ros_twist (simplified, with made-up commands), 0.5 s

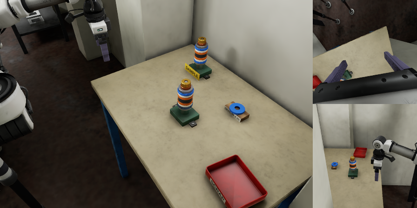R 614 186 236, 0 0 -100, 27 96 0, 110. Base. Camera 307 -588 716, 41 59 -69, 80 -60 -4

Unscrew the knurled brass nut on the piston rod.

twist: {linear: {x: 0.105, y: -0.187, z: 0.012}, angular: {x: 0.00, y: 0.01, z: -2.02}}
gripper: {position: 0.058}
cmd_vel: {linear: {x: 0.000, y: 0.000}, angular: {z: 0.000}}
